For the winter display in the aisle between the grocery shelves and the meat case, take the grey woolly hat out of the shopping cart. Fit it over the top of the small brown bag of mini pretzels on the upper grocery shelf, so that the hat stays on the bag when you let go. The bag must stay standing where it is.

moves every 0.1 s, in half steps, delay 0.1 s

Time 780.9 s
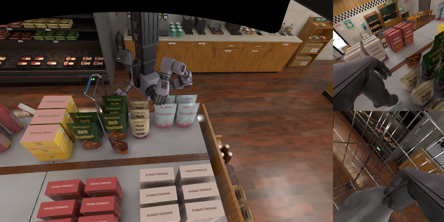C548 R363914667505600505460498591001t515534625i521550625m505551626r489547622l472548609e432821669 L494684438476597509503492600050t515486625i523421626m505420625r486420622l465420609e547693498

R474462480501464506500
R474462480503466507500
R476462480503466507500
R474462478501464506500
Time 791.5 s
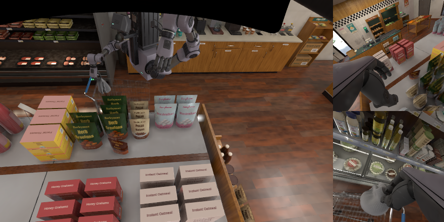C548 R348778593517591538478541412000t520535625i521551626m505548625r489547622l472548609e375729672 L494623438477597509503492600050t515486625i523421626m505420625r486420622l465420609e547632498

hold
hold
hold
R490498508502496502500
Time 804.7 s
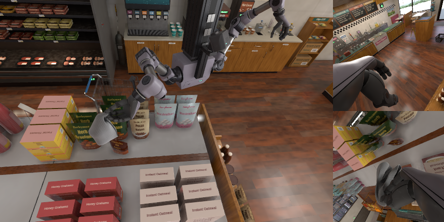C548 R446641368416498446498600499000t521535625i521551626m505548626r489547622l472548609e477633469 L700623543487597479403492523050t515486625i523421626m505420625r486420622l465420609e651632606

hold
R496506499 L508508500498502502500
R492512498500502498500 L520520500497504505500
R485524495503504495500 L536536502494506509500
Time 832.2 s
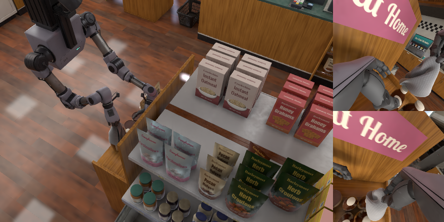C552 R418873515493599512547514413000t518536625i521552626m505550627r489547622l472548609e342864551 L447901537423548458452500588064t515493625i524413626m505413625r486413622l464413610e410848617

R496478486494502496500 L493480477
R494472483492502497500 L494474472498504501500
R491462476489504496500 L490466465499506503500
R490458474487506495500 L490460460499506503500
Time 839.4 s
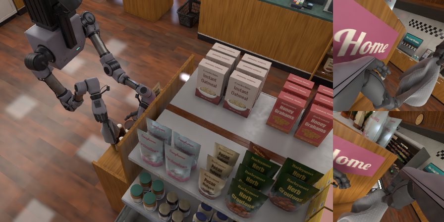C552 R409844499507598481535480408000t518536625i521552626m505550627r489547622l472548609e344863546 L437873512418547468464500593064t515493625i524413626m505413625r486413622l464413610e407837600

hold
hold
hold
hold
R504500498 L500504500m500501500r500501500
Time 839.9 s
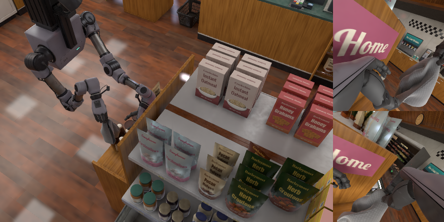C552 R409844499507598481535480408000t518536625i521552626m505550627r489547622l472548609e344863546 L437873512418547468464500593064t515493625i524413626m505413625r486413622l464413610e407837600

R506500499 L499506498499502498500t500497500i500503500m500504500r500504500l501504500
R511500499 L499510498501502497500t500493500i499507500m500508500r501507500l501507500
R514500498 L498512496501500497500t500490500i499510500m500510500r501510500l502509500
R516502497 L497516495502500495500t500490500i499510500m500505500r500505500l501504500
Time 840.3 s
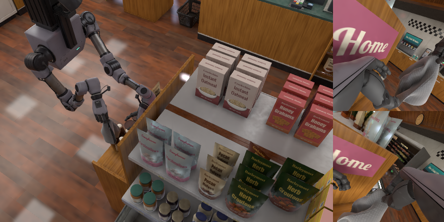C552 R410844498507598481535480408000t518536625i521552626m505550627r489547622l472548609e345862547 L437874512418548469465500594058t515490625i524417626m505418625r486417622l465418610e408836600

R519500498 L497518495502500495500t500497500i500505500m500505500r500505500l501503500
R522500499 L498518496502500495500t500497500i500503500r500504500l501503500
R523500498 L498520496502500495500t500497499i500503499m500501500
R523500498 L497522495501500493500t501487497i499508498m500503499
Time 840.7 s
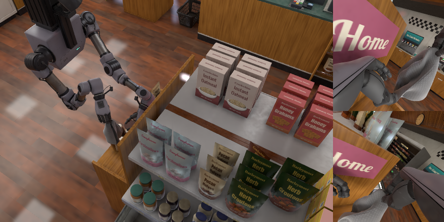C552 R414844498507598481535480408000t518536625i521552626m505550627r489547622l472548609e348861548 L437878511419551469464500593042t515482625i523425626m505425625r487425622l466424610e408835599

R523500498 L495522494503500492500t500499500i500501500m500501500
R523500498502500499500 L495522494503500492500i500498501
R522502496 L495522494502502495500i500496501
R522500496 L497520495502502495500
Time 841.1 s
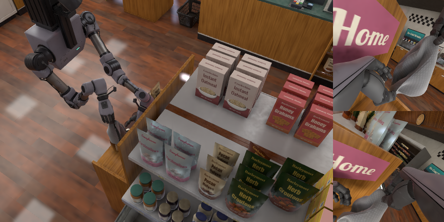C552 R419844497507598482535481408000t518536625i521552626m505550627r489547622l472548609e351859548 L436883510422555470465500594035t515478624i523428625m505427625r487426622l466425610e408834598

R521500497 L498518496502500495500
R517500499 L498516496502500495500
R515500500 L498514496502500495500
R513500499 L498510496
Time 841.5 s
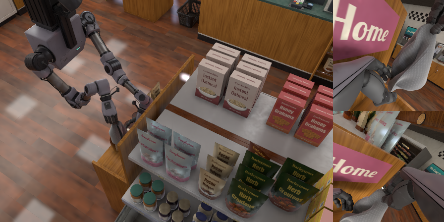C552 R423845497507598482535481408000t518536625i521552626m505550627r489547622l472548609e354858548 L435887509424558472465500594038t515479624i523427625m505427625r487426622l466425610e409831597

R508500498 L499508498
hold
hold
hold
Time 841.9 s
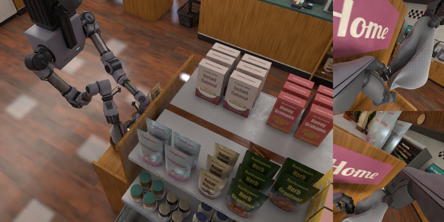C552 R425845497507598482535481408000t518536625i521552626m505550627r489547622l472548609e355857548 L435889509425560472465500594038t515479624i523427625m505427625r487426622l466425610e410830596

hold
hold
hold
hold
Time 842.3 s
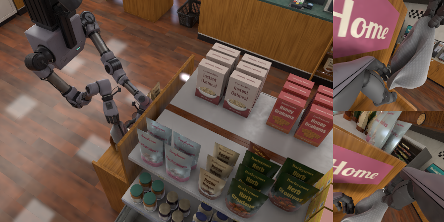C552 R425845497507598482535481408000t518536625i521552626m505550627r489547622l472548609e355857548 L435889509425560472465500594038t515479624i523427625m505427625r487426622l466425610e410830596

hold
hold
hold
hold
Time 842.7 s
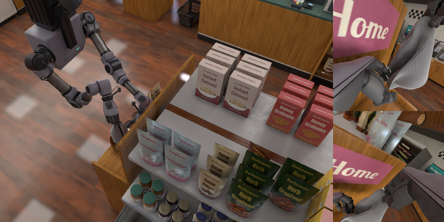C552 R425845497507598482535481408000t518536625i521552626m505550627r489547622l472548609e355857548 L435889509425560472465500594038t515479624i523427625m505427625r487426622l466425610e410830596

hold
hold
hold
hold
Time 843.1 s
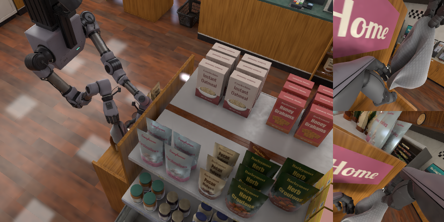C552 R425845497507598482535481408000t518536625i521552626m505550627r489547622l472548609e355857548 L435889509425560472465500594038t515479624i523427625m505427625r487426622l466425610e410830596

hold
hold
hold
hold
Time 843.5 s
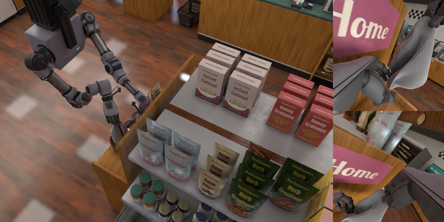C552 R425845497507598482535481408000t518536625i521552626m505550627r489547622l472548609e355857548 L435889509425560472465500594038t515479624i523427625m505427625r487426622l466425610e410830596

hold
L499500498t500499500i500501500r500501500l500499500
R502500499 L497500499t500496500i500504500m500504500r500504500l500502500
R503500501 L496500500t501494499i500503500m500501500r501506500l501506500
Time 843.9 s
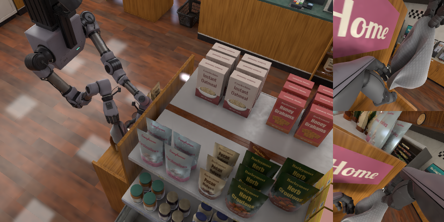C552 R425845497507598482535481408000t518536625i521552626m505550627r489547622l472548609e355857548 L435889509425560472465500594038t515479624i523427625m505427625r487427622l466425610e410829596

R504500500 L493500499t501484496i499508498m500504499r501506500l502507500
R505500502 L493498499t500499500i500501500m500502500r500501500l500499500
R506500499 L493498499t500495499i500504499r500502500l500500499
R504502500 L494500501t499507502i500497501r500498500l500499500
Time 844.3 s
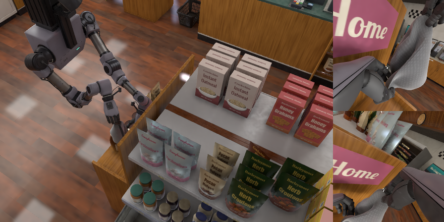C552 R426845497507598482535481408000t518536625i521552626m505550627r489547622l472548609e356857549 L434889508425560472465500594021t516468622i522433625m505430625r487433622l467430610e408832596

Ll500501500
R503500501
hold
hold
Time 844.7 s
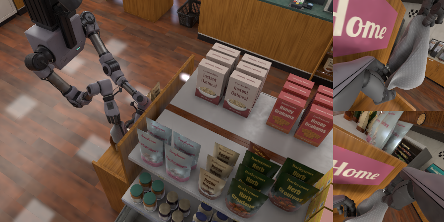C552 R427845497507598482535481408000t518536625i521552626m505550627r489547622l472548609e356857549 L433889508425560472465500594029t515475624i522431625m505431625r487431622l467430610e407833596

hold
hold
Lt501496500i500504500m500503500r500504500l501503500
Lt501495500i499505500m500505500r500506500l501505500
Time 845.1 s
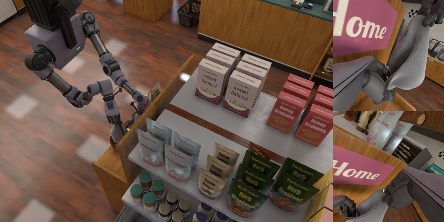C552 R427845497507598482535481408000t518536625i521552626m505550627r489547622l472548609e356857549 L433889508425560472465500594029t514475624i522431625m505431625r487431622l467430610e407833596

Lt500495500i499506500m500505500l501505500
Lt500496500i499506500m500505500r501506500l501505500
Lt500496500i499506500m500505500r501506500l501506500
Lt500496500i499506500m500505500r501506500l501506500
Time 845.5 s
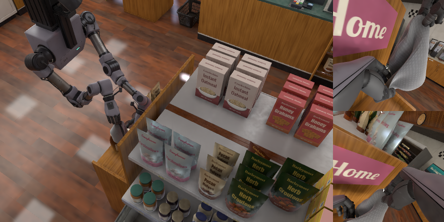C552 R427845497507598482535481408000t518536625i521552626m505550627r489547622l472548609e356857549 L433889508425560472465500594018t515469624i522437626m505436625r488437622l468436610e407833596

Lt500496500i499506500m500505500r501506500l501506500
Lt500495500i499506500m500505500r501506500l501506500
Lt500495500i499507500m500505500r501506500l501506500
Lt500494500i499507499m500505500r501506499l501506500
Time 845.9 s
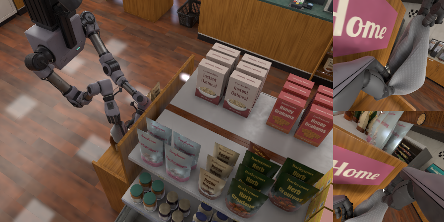C552 R427845497507598482535481408000t518536625i521552626m505550627r489547622l472548609e356857549 L433889508425560472465500594007t515465625i521444626m505443626r489445622l470443610e407833596

Lt500492499i499508498m500506499r501506499l501506500
Lt500496499m500507499
Li500505499m500507499
Lt500493498m500505499
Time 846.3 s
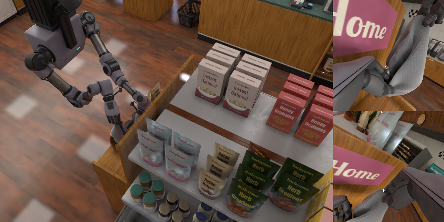C552 R427845497507598482535481408000t518536625i521552626m505550627r489547622l472548609e356857549 L433889508425560472465500594004t515466626i521447626m505446627r489453621l471450610e407833596

Lt502477493i499511496m500505497
Lt504463484i499518492m500508494
Lt506454476i498524488m500512492
Lm500512493
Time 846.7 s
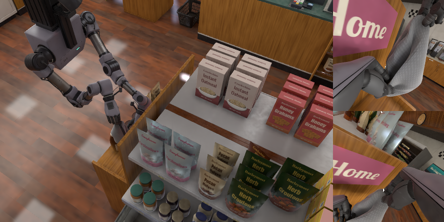C552 R427845497507598482535481408000t518536625i521552626m505550627r489547622l472548609e356857549 L433889508425560472465500594002t515465626i521448626m505447626r489453621l472451610e407833596

hold
hold
hold
Lm500513493
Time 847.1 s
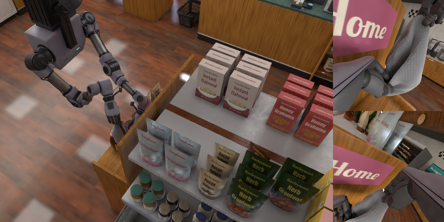C552 R427845497507598482535481408000t518536625i521552626m505550627r489547622l472548609e356857549 L433889508425560472465500594002t515464625i521448626m505447626r489453621l472451610e407833596

hold
hold
hold
hold
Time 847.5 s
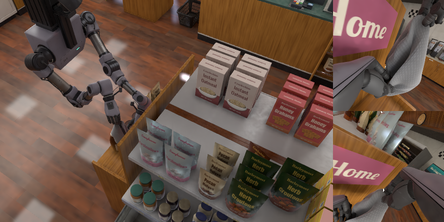C552 R427845497507598482535481408000t518536625i521552626m505550627r489547622l472548609e356857549 L433889508425560472465500594002t515464625i521448626m505447626r489453621l472451610e407833596

hold
B497500500
B489500500
B478500500
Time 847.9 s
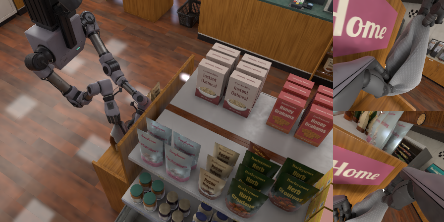C552 R427845497507598482535481408000t518536625i521552626m505550627r489547622l472548609e356857549 L433888508425560472465500594002t515464625i521448626m505447626r489453621l472451610e406833597

B467500500
B457500501
B448500501
B442500500
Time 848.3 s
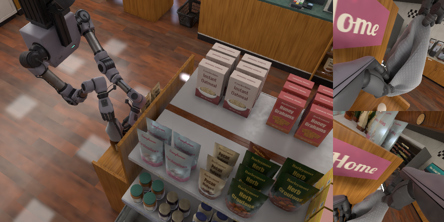C552 R416845503507598482535481408000t518536625i521552626m505550627r489547622l472548609e345857555 L422888515425560472465500594002t515464625i521448626m505447626r489453621l472451610e395833603

B437500500
B433499500
B431499501
L497500499 B431500501
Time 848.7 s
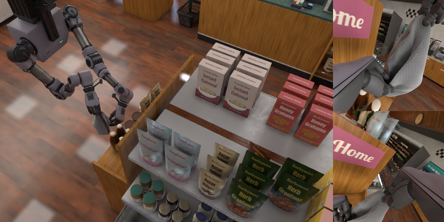C552 R393845516507598482535481408000t518536625i521552626m505550627r489547622l472548609e322857568 L399888527425560472465500594002t515464625i521448626m505447626r489453621l472451610e372833615

B434500501
B436500500
B441500500
B447500500
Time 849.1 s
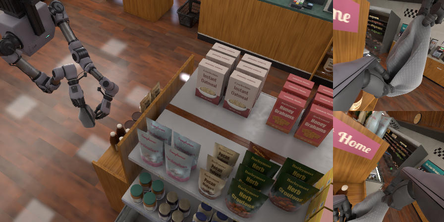C552 R367845529507598482535481408000t518536625i521552626m505550627r489547622l472548609e296857581 L373889541425560472465500594002t515464625i521448626m505447626r489453621l472451610e347833629

B456500500
B465500500
B474500501
B484500501
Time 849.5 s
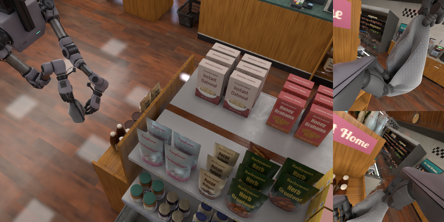C552 R350845539507598482535481408000t518536625i521552626m505550627r489547622l472548609e279857591 L356889550425560472465500594002t515464625i521448626m505447626r489453621l472451610e329833638

hold
hold
hold
hold
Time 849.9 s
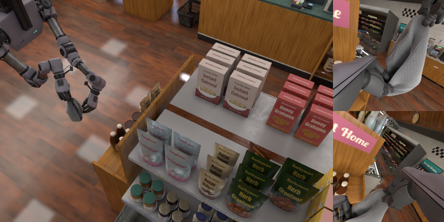C552 R347845541507598482535481408000t518536625i521552626m505550627r489547622l472548609e275857593 L353888552425560471465500594002t515464625i521448626m505447626r489453621l472451610e326833640

hold
hold
hold
R503500501502502499500 L510496502501498497500
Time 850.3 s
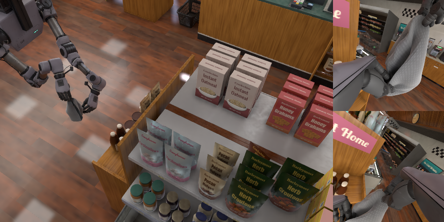C552 R347845541507598482535481408000t518536625i521552626m505550627r489547622l472548609e276857593 L353888552425560472465500594002t515464625i521448626m505447626r489453621l472451610e326833640

R506502504505504497500 L521494503499496494500
R510504507506506495500 L535490504500496491500
R511506508510510493500 L546486505503496488500
R517506512514514493500 L562480509502494481500
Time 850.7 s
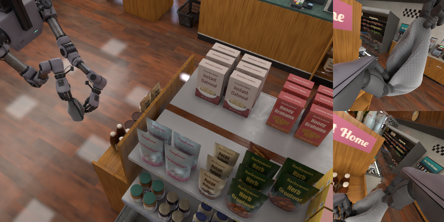C552 R348846541509598485533483407000t518536625i521552626m505550627r489547622l472548609e276856593 L357888553428562470463502593002t515464625i521448626m505447626r489453621l472451610e327833641

R519506513516516492500 L568480513503494479500
R523508516515518491500 L569480516505496478500
R527508516517518490500 L568478517506498475500
R532508521519518489500 L561484522508502474500
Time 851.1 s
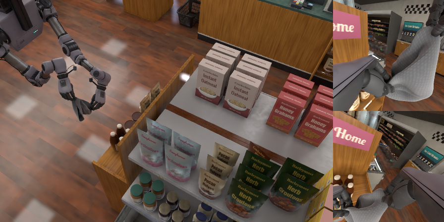C552 R352847545513599494521492403000t518536625i521552626m505550627r489547622l472548609e280854593 L371884555439573469460505591001t514464625i521447626m505447626r489453621l472451610e332829641

R532508521520518491500 L552490522511504475500
R535508523519518489500 L551490525510506473500
R534504521519518489500 L553488524510506473500
R533504522517516490500 L555482523509506472500
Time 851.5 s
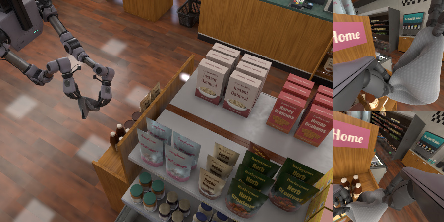C552 R359849549521598506507504400000t517536625i521552626m505550627r489547622l472548609e284851593 L384881560453585476463506593001t515464625i521447626m505447626r489453621l472451610e336825642

R533500520516516488500 L556474520507506472500
R530502521516516488500 L553472519507506472500
R529502520515518489500 L554474521507506472500
R530504521517518490500 L554476521507506472500
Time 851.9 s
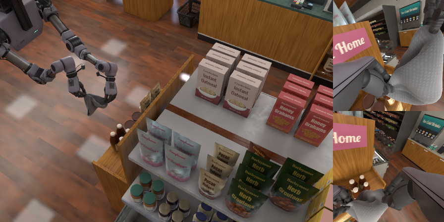C552 R367850554530594515496517401000t517536625i521552626m505550627r489547622l472548609e288848592 L396877565470594482469508595001t515463625i521447626m505447626r489453621l472451610e339821642

R530504521517518490500 L550478521507508472500
R529504520516520488500 L548476517507508472500
R527504520516520488500 L543474515506508475500
R525502519517520490500 L538472511506508475500
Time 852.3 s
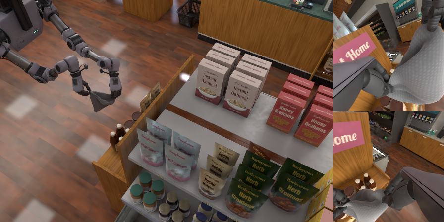C552 R373850559540589521484529406000t517536625i521552626m505550627r489547622l472548609e291846593 L408872569489599488475509596001t515463625i521447626m505447626r489453621l472451610e342817642

R523500520515522491500 L536470507505510473500
R519500518515522489500 L533472504504510476500
R519498518515522489500 L533470504502510477500
R518492514515522489500 L531466501502510477500
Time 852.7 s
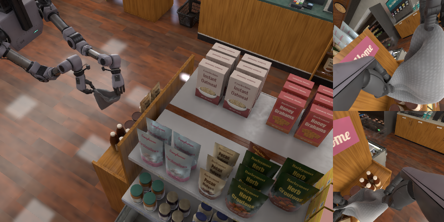C552 R379851563551583523472541413000t517536625i521552626m505550627r489547622l472548609e293844593 L416866571507599492484509598001t515463625i521447626m505447626r489453621l472451610e344814642

R517486512515522489500 L526464499503510479500
R515484508512524488500 L524460495501510479500
R515482508512522488500 L523456492501510479500
R515480508512522488500 L522454490501510479500
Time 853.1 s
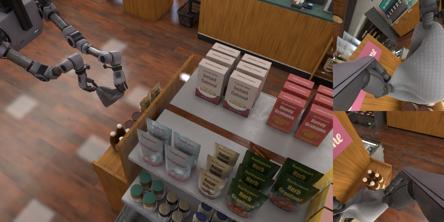C552 R383847566563575521461554425000t516536625i521552626m505550627r489547622l472548609e295841593 L424857571524597492494510599001t515463625i521447626m505447626r489453621l472451610e345809641

R513478505512524488500 L517452485500510480500
R512478503510524489500 L515450484500512480500
R509476500509524487500 L513450481498512481500
R511470499507524488500 L512446479498512481500
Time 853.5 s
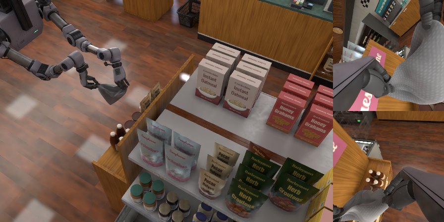C552 R386843567571568516455562436000t516536625i521552626m505550627r489547622l472548609e297840593 L427848568535593490502510599001t515463625i521447626m505447626r489453621l472451610e346806640

R511466499507524488500 L508446479498512481500
R510466498508524485500 L507442477498512481500
R507466497508524485500 L507442477498510481500
R507464497508524485500 L507438477495510480500
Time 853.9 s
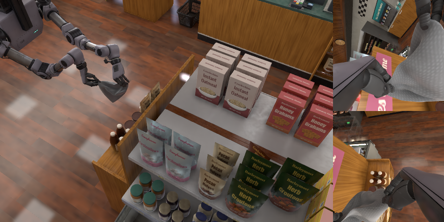C552 R388836566580560506451570448000t516536625i521552626m505550627r489547622l472548609e299838594 L430836564547587485512511599001t515463625i521447626m505446626r489453621l472451610e346801638

R507462497508522483500 L506438480495510480500
R506464495505520482500 L504436480496510482500
R508460494505520482500 L503434479496510482500
R509458491506520480500 L503436479494510483500
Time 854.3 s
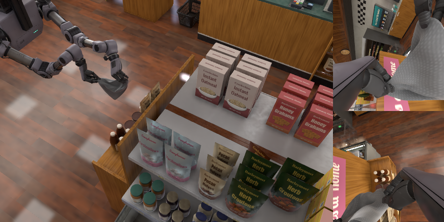C552 R390828565586550495453578460000t516536625i521552626m505550627r489547622l472548609e300836594 L431823559557579478521512597001t515463625i521447626m505446626r489453621l472451610e345797637

R509458491505520478500 L502436481494510483500
R508458489503518479500 L500436482494510483500
R509458491503516479500 L500434480492510484500
R508458489504516476500 L498430481492508484500
